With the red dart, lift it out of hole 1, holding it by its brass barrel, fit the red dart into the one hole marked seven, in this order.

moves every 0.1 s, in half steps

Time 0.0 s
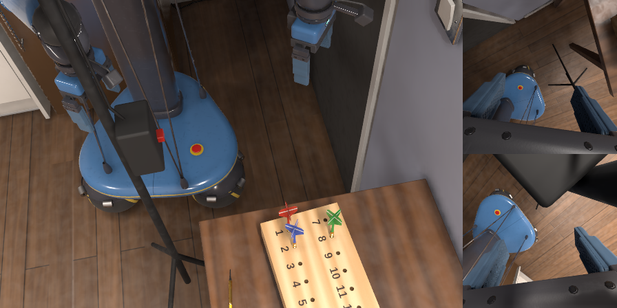C558 R414712414501600500461500408094e365669476 L519708433500600500453500412094e466674488

L500500500500500500497
L497502495497494499500
L494504487496484498491
L490510475492470498500
L485516461487454499492
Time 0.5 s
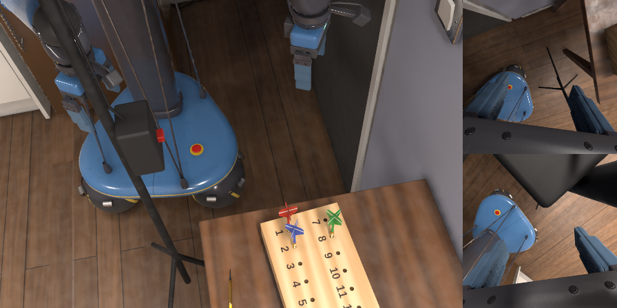C558 R414712414501600500461500408094e365669476 L518710429501600496465497406085e465674488

L480520453484444499500
L479524449483438500492
L478524447480436502500
L478522444479436505493
L478522447479436508500
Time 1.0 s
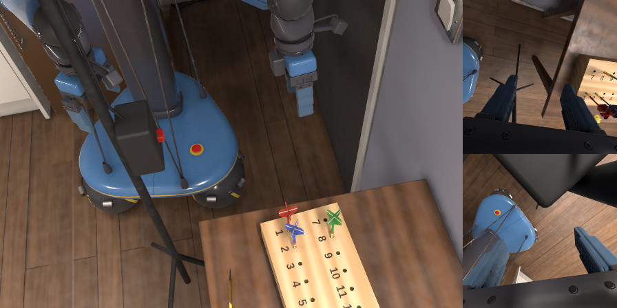C558 R414712414501600500461500408094e365669476 L511717413507598480529479407062e462675489

L478522447477436509492
L478522447477436509500
L477522446476436512493
L477522446476438514500
L478522447475440517492
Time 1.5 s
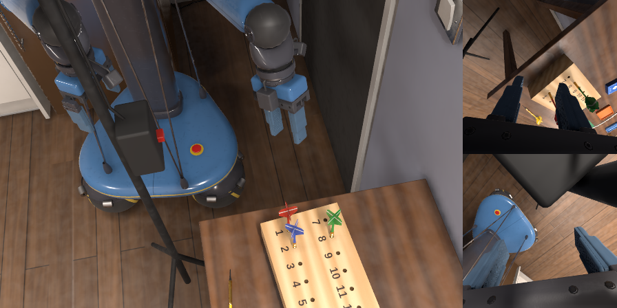C558 R414712414501600500461500408094e365669476 L505723398513593465579469447040e459676488

L480522446472440519500
L480520446472440519492
L478520447473442521500
L478520447471442525494
L479520449471446525500
